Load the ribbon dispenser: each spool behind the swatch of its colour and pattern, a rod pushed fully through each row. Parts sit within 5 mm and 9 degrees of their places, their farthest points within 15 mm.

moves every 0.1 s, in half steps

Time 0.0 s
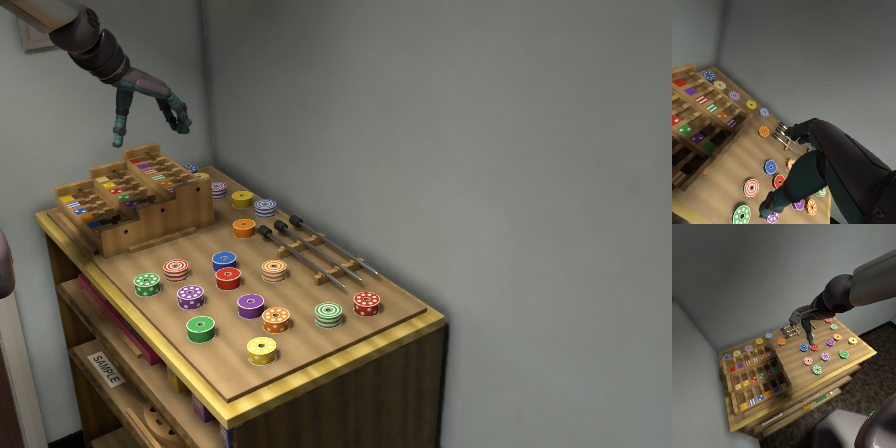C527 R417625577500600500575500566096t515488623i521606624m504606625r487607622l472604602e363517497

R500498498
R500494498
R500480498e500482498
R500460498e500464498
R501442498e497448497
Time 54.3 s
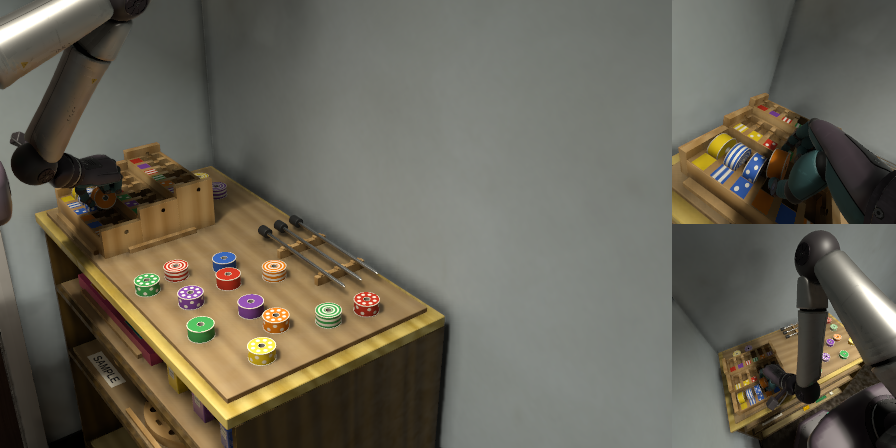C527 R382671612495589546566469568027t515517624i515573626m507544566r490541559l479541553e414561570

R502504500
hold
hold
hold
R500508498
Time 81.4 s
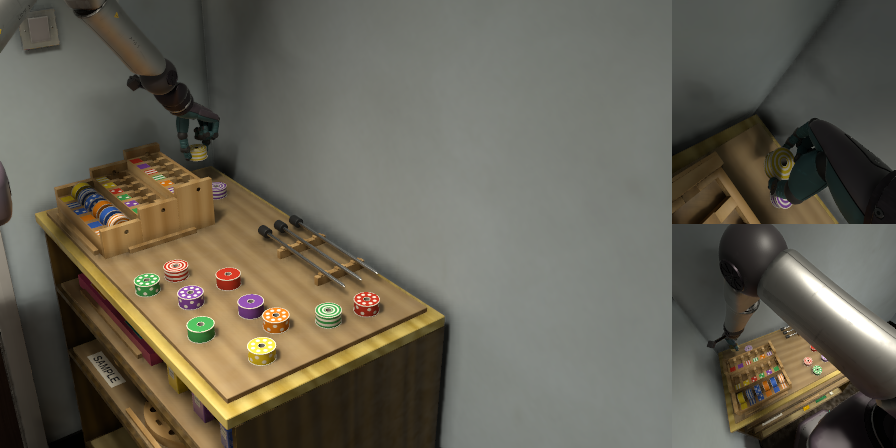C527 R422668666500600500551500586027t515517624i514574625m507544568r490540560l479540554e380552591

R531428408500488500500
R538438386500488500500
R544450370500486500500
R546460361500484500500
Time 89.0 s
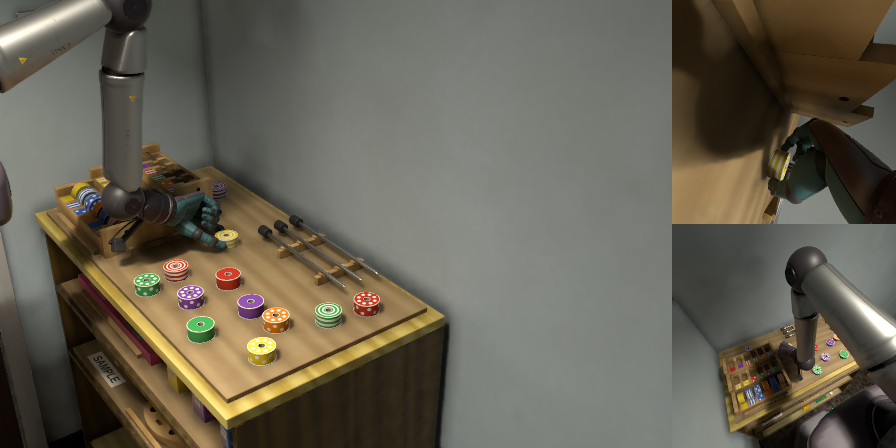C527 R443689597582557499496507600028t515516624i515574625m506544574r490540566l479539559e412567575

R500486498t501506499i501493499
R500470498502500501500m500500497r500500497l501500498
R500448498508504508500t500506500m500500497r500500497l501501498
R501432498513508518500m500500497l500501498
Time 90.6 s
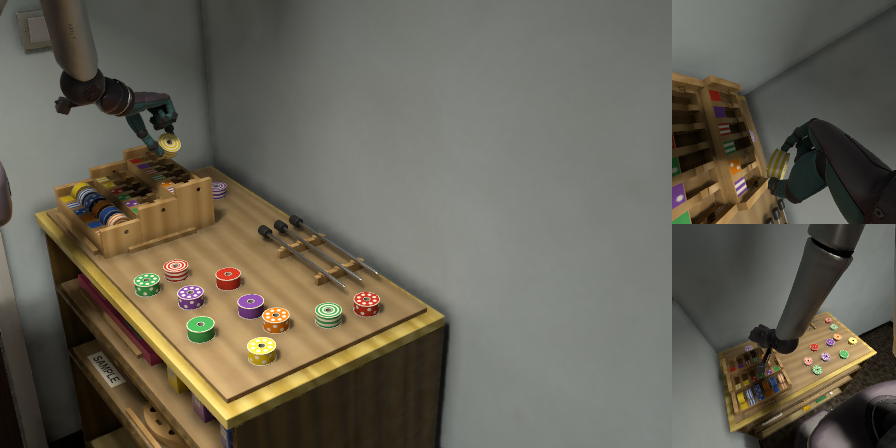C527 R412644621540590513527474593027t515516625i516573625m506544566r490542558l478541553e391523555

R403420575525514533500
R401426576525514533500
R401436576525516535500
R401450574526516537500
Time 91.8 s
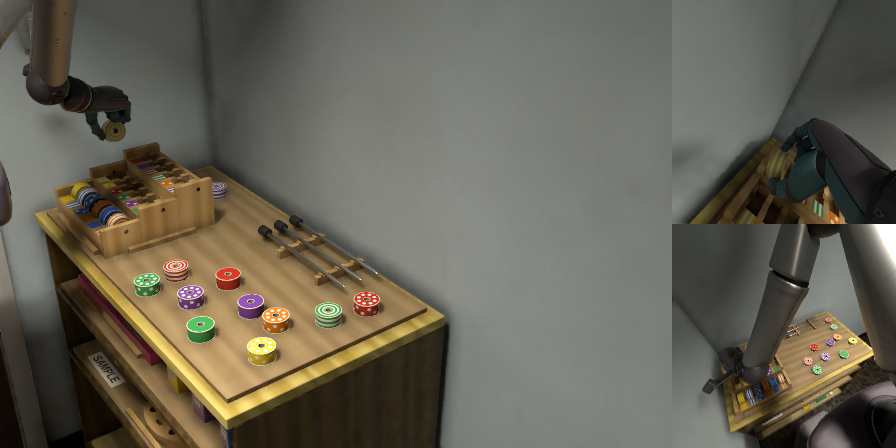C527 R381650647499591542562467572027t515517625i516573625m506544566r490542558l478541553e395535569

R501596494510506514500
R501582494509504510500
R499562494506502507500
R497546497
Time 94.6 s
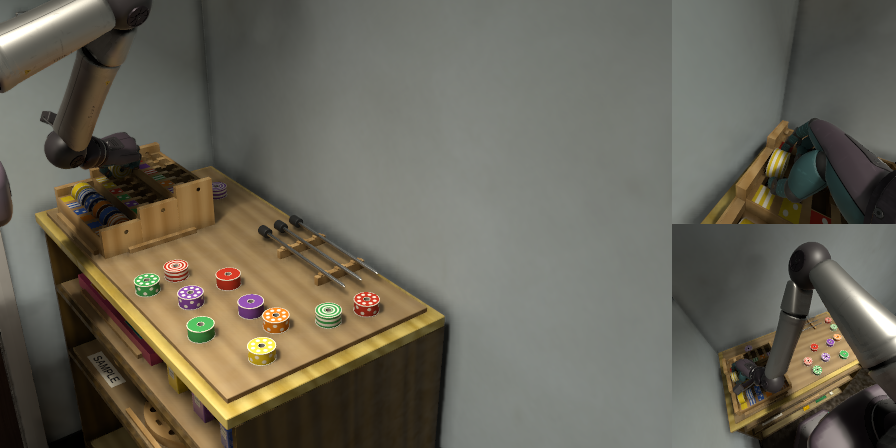C527 R382670645485579559570466563027t515517625i515574625m506544566r490542558l478541553e413566573

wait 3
Rt500503500i500497500
R500496498t500501500i500501500
Rt500498500i500502500
R500494498t500496500i500504500
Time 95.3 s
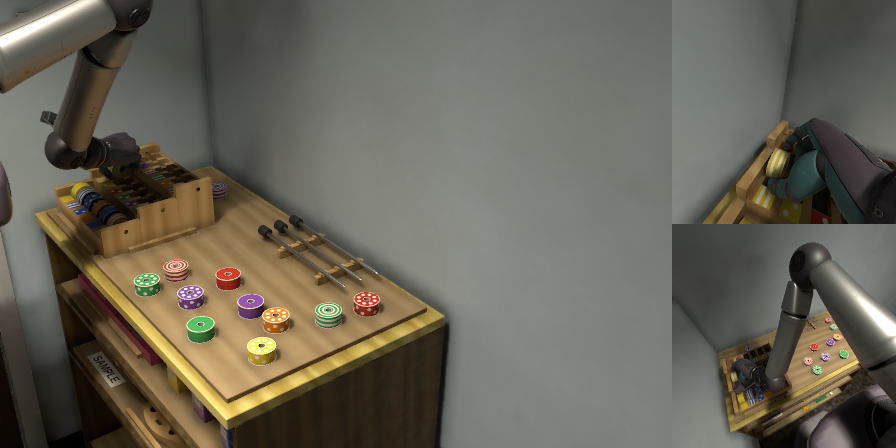C527 R382670645485579559570466563029t515516625i515576625m506544566r490542558l478541553e413566573

Rt500489499i500510500m500500502r500500502l500500501
R500490498t500491499m500500505l500500503
R500480498m500500506l501498505
R500464498t500499500m500500505r500500502
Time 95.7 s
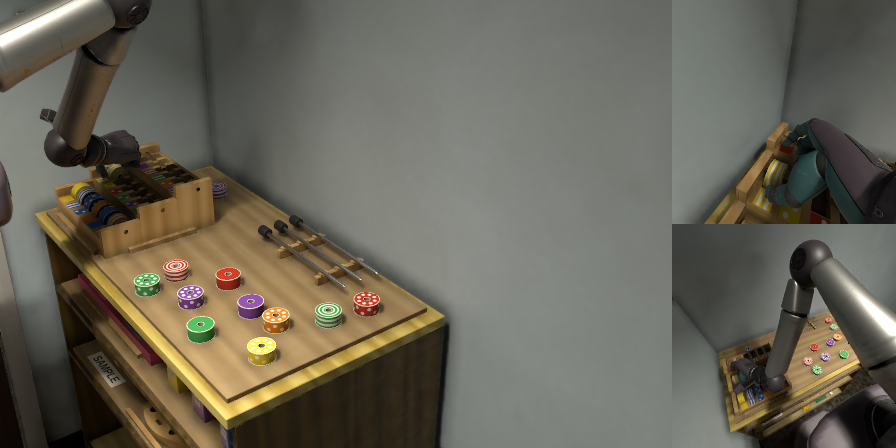C527 R382669645485579559570466563042t515507624i515585625m506544571r490542560l478540556e413565573

R499444496i500501500m500500503r500500502l501499503
R501430494500500498500m500500502r500500502l500500502
R509438479497500495500r500500502
R521452462492498492500r500500502e494436460
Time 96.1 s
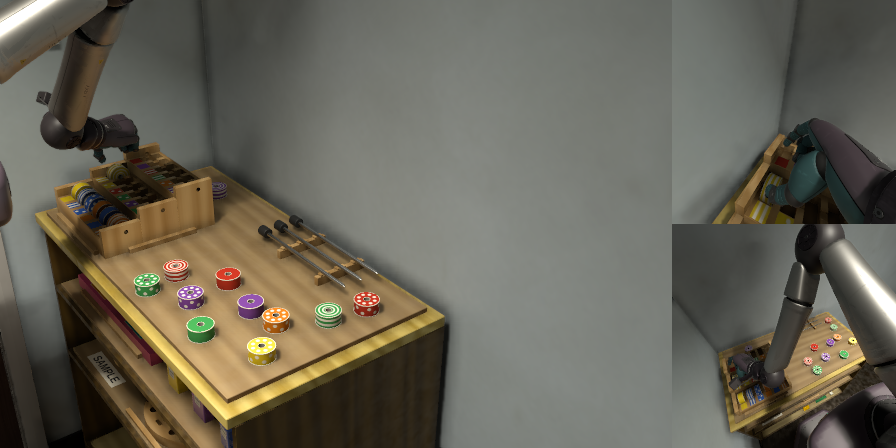C527 R383659644486580559570466563043t515507624i515586625m506544574r490541563l478539559e411555569

R538472435485498487500r500500502e497438453
R552486411479498482500e497438447
R564498394476496477500r500499501e495440446
R570504382473496474500r500499501e493444446
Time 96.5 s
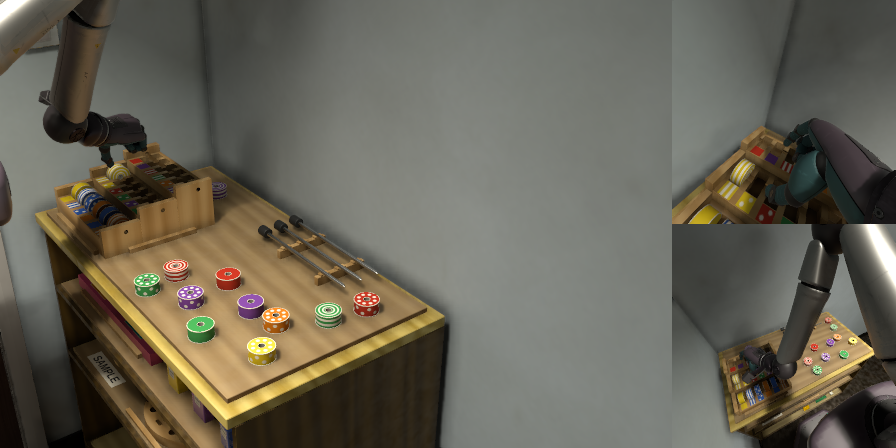C527 R391657630493587549565466568043t515507624i515586625m506544574r490541565l478539559e411545561

R573510379471496472500e493448448
R573512377469496473500
R572516375469496473500
R574518375471498472500
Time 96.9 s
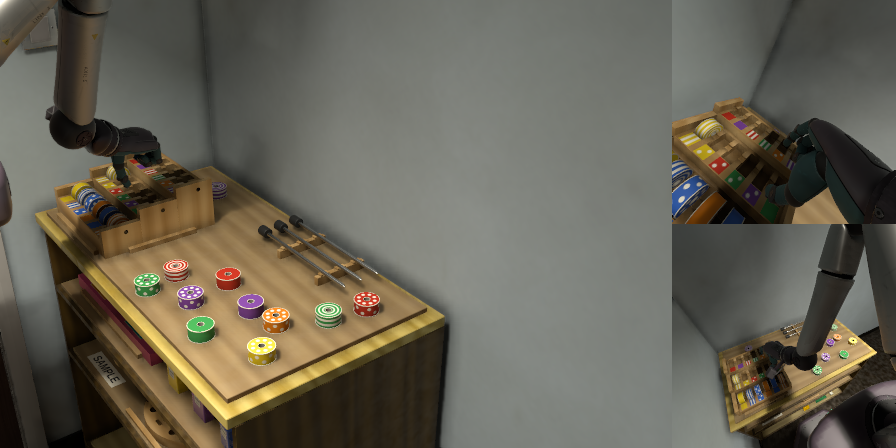C527 R404659610506594534559469575043t515507624i515586625m506544574r490540566l478539559e410538553

R572520375471498474500
R573520377471498474500
R573522377471496472500
R573524377469496473500
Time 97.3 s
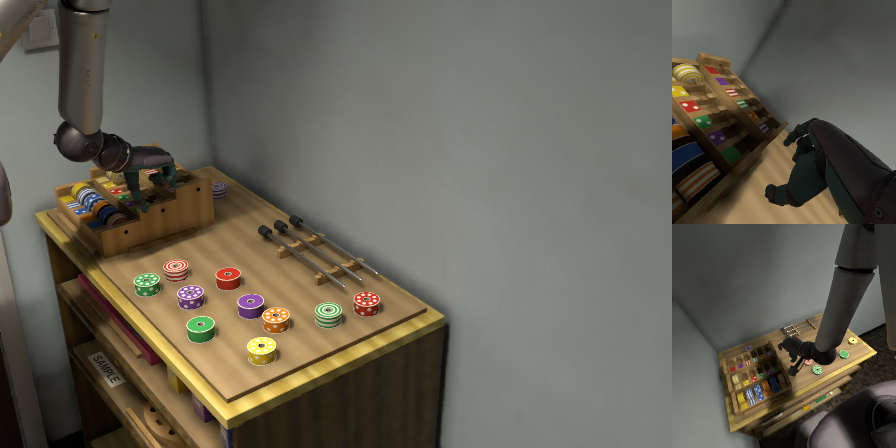C527 R416663590520596519553473580043t515507624i515586625m506544574r490540566l478539559e410535548

R573524377469496473500
R573524377471496472500
R573524377471498472500
R573526377471498472500
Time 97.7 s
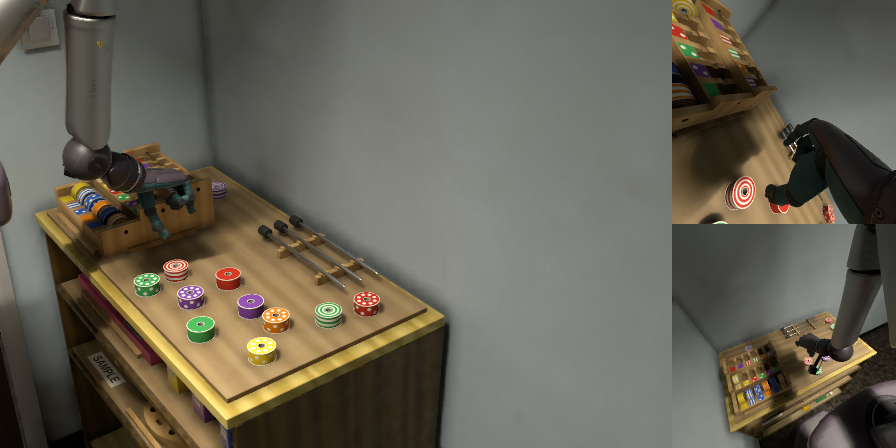C527 R428667570534594504548479585043t515507624i515586625m506544574r490540566l478539559e413536544

R573526377469498473500e531528474
R573526377471496472500e533532473
R570528376471496474500e535538473
R570528376471496474500e535544477
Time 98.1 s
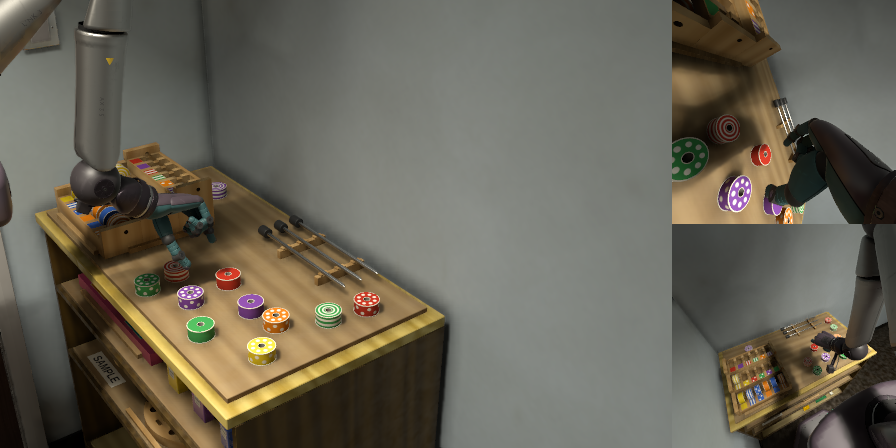C527 R441671550548587490544486589043t515507624i515586625m506544574r490540566l478539559e418541540

R573528377469496473500e538548478
R573528377469498473500
R573528377471498472500
R571530378471498472500
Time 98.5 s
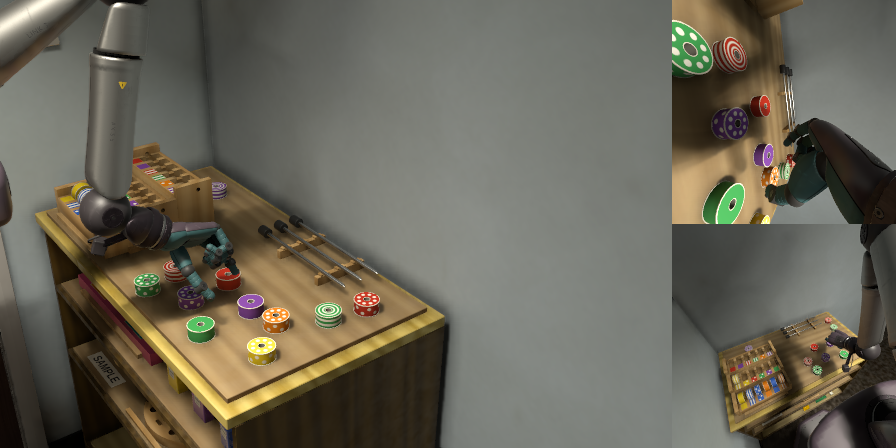C527 R453675530560577477541495591043t515507624i515586625m506544574r490540566l478539559e424549536

R569530378471496474500
R566530385471496474500
R561526396474498478500
R550524411479498481500
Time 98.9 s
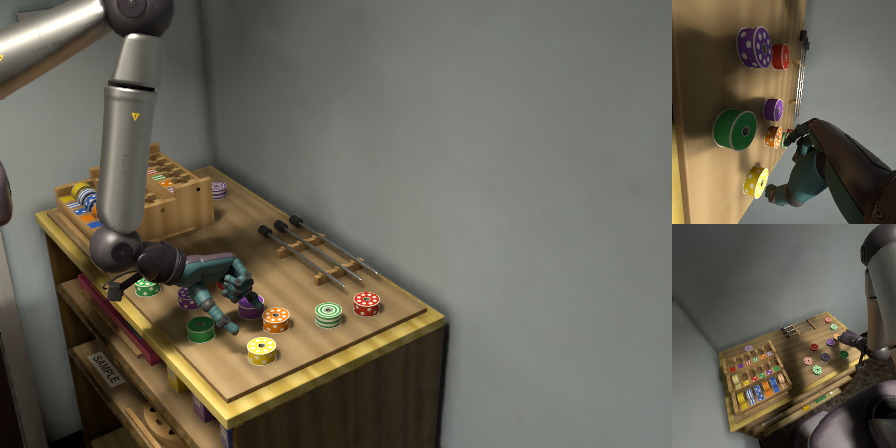C527 R464680512570564468539503592043t515507624i515586625m506544574r490540566l478539559e430560531

R537520433484498485500
R523518453489498488500
R512512474
hold
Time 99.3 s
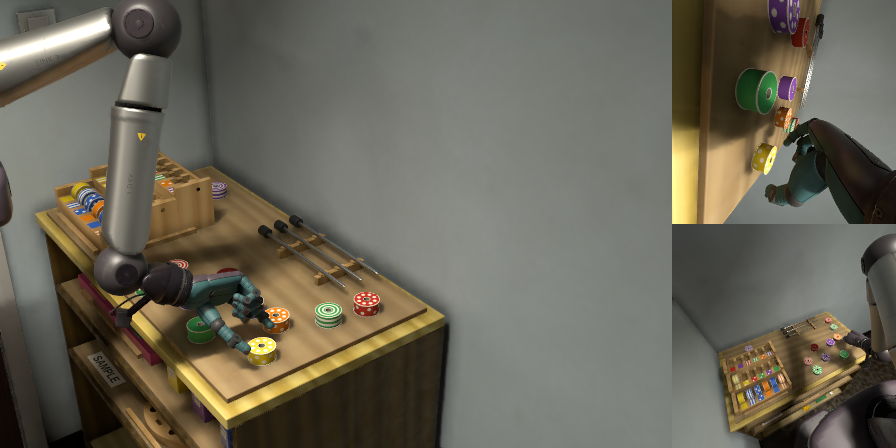C527 R469682504574557465538507592043t515507624i515586625m506544574r490540566l478539559e432567528

R501502498
hold
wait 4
R497500503
hold
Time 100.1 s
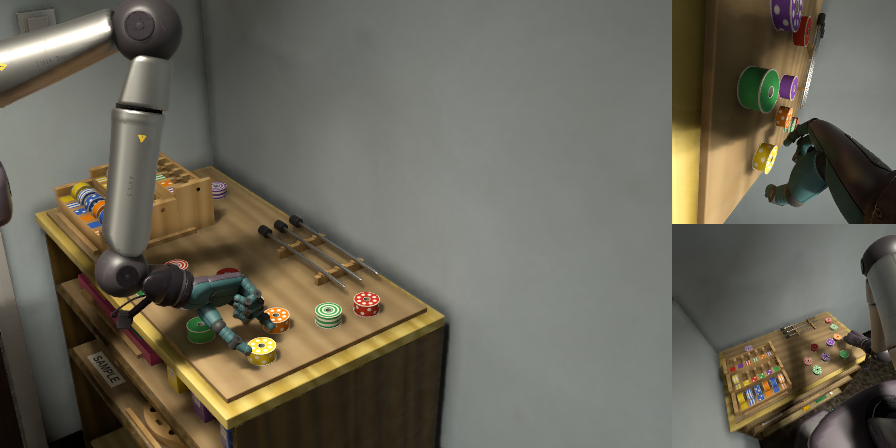C527 R469683504574557465538507592043t515507624i515586625m506544574r490540566l478539559e433567528

hold
hold
hold
R498516500t500505500i500494500
R496534501
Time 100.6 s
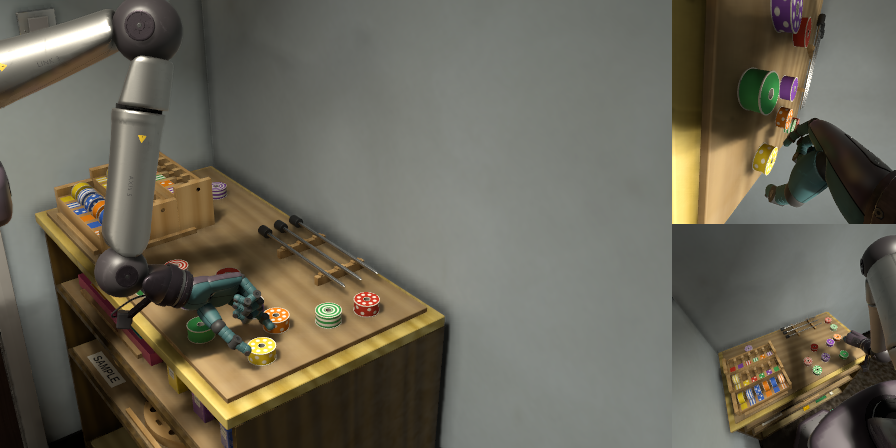C527 R469683505574557465538507592041t515508624i515585625m506544574r490540566l478539559e433568528

R496540501t500505500i500495500
R498532500t500504500i500495500
R498518500i500495500
Rt500504500i500495500
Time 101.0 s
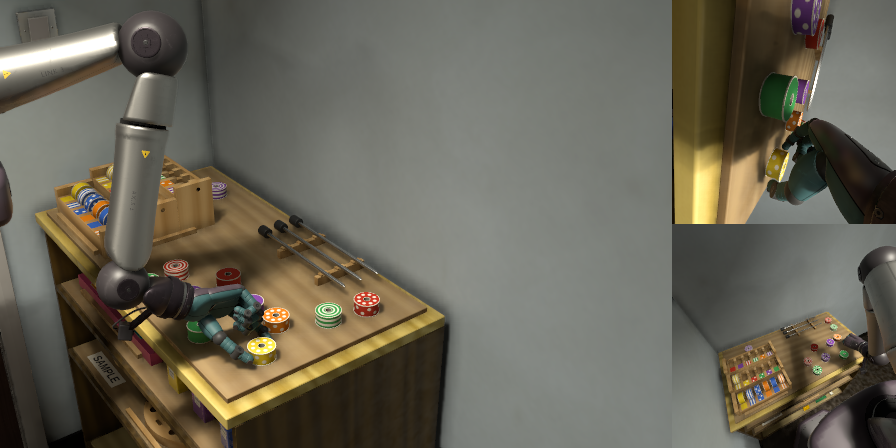C527 R468689505574557465538507592031t515514624i515577625m506544574r490540566l478539559e434574528

Rt500504500i500495500
Rt500504500i500495500
Rt500499500i500500501
Rt500504500i500497500m500500499
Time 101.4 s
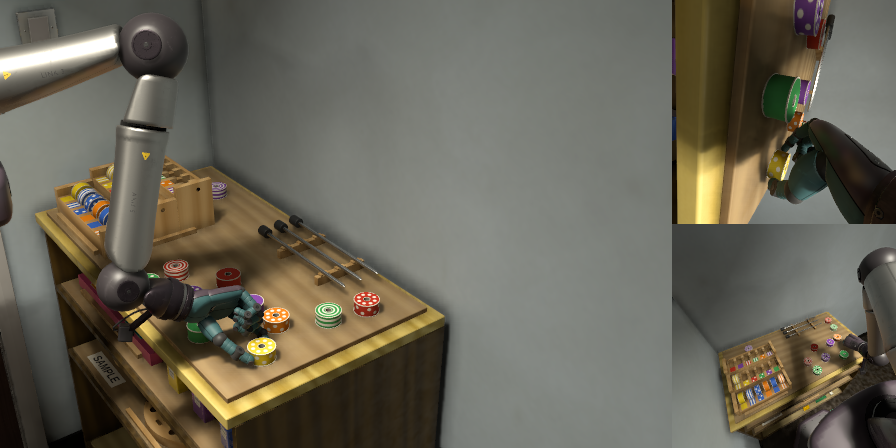C527 R468689505574557465538507592028t515515624i515575626m506544574r490540566l478539559e434574528

Rt501506499i501495499m500500497r500500497l501500497
R498496499t501508499i501492498
R498486499m500500497r500500497
R498472500t500507499m500500497r500500497l500500498
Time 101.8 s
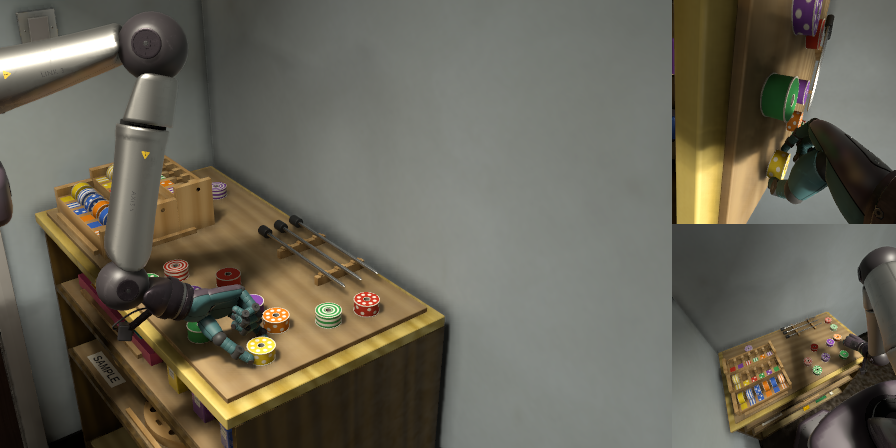C527 R468688505574557465538507592026t515517624i515573625m506544570r490540562l479539556e434573528

R496460507502500501500m500500497l500500498
R488456517503502503500m500500497r500501497l500501498
R476460537508502508500
R463466559511502512500
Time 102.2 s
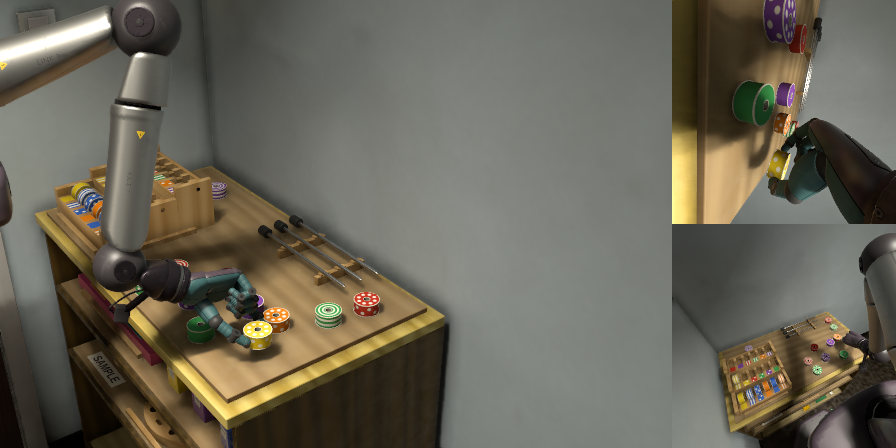C527 R466682508572560466539506592026t515517624i515573625m506544567r490541559l479540554e432566530

R450468580518502516500
R438466600521502519500m500501499r500501499l500500499e470434528
R431466612526504522500
R426464619527504524500
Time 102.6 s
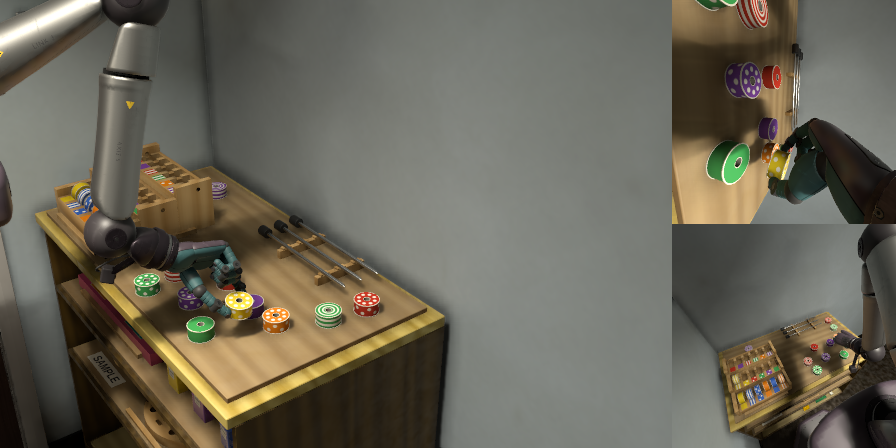C527 R457677524565571472540499591027t515517624i515573625m506545566r490542558l478540553e428556534

R425464621527504524500
R425464621527504524500
R424464620527504524500
R424466620527504524500
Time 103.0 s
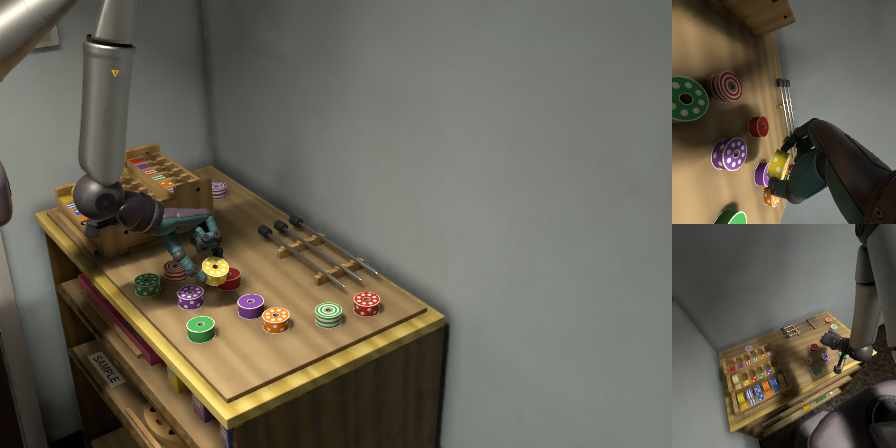C527 R445672544554582482543491590027t515517624i515573625m506545566r490542558l478540553e421546540

R424466620529502524500
R425466621529502526500
R426466619529504526500
R426466619527504526500
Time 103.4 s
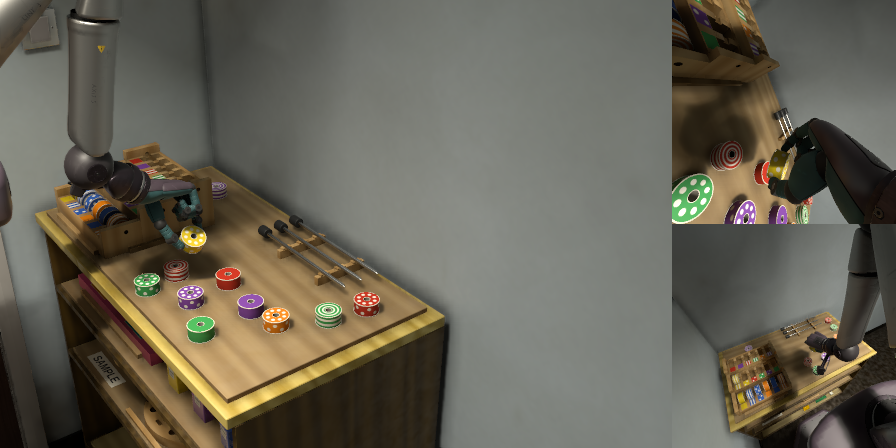C527 R433667564542591494547484587027t515517624i515573625m506545566r490542558l478540553e414538544

R426468619527504524500
R424468620527502524500
R424468620527502524500e470478520
R425468621529504524500e474482519
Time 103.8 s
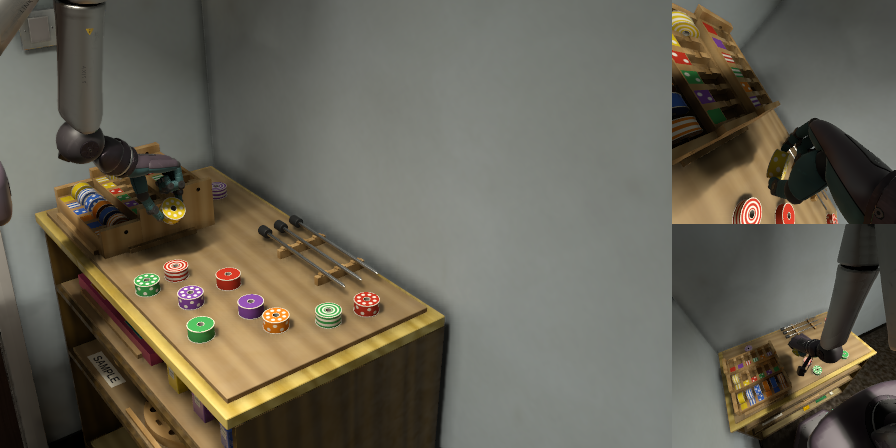C527 R422663581531595506550479584027t515517624i515573625m506545566r490542558l478540553e408533548

R426470619529504526500
R426470619529504526500
R426472619527504526500
R427474621527504524500
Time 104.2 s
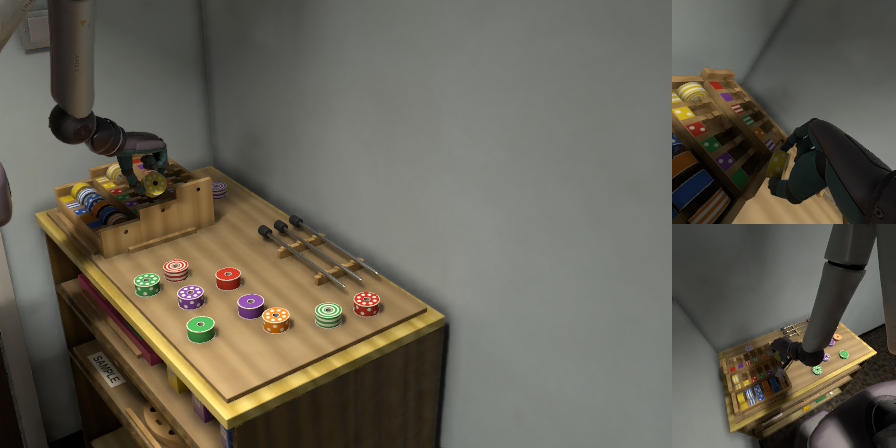C527 R408658604516596521556473578027t515517624i515573625m506545566r490542558l478540553e404532552

R425476621529504524500
R424478620529502524500
R429480612527502524500
R433484605524502523500
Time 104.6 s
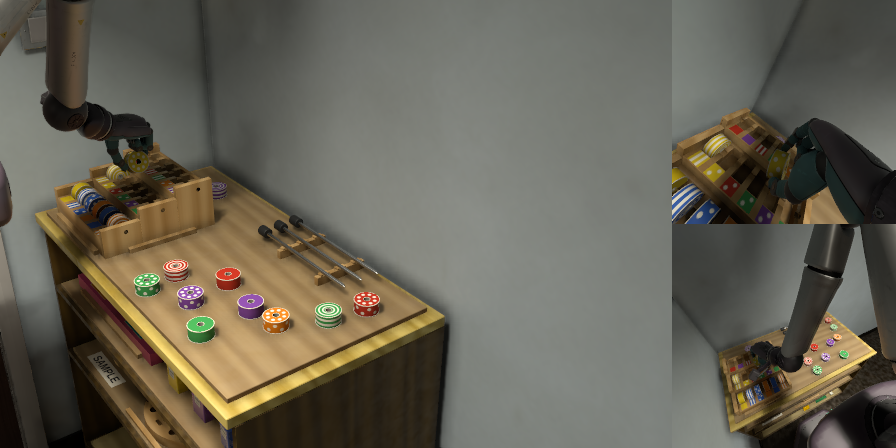C527 R396655624504594535562470573027t515517624i515573625m506545566r490542558l478540553e402534559

R440490593522504521500
R448498581521504518500e510542541
R461512561515502513500e515548537
R473528542510502508500e519554536
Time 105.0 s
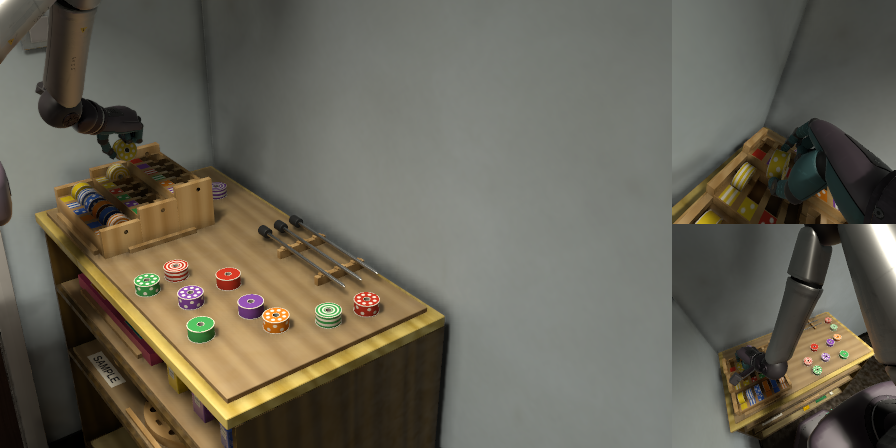C527 R388655637496590544566469569027t515517624i515573625m506545566r490542558l478540553e403540565

R485544522507500504500
R492554510
R494552501
R497542497
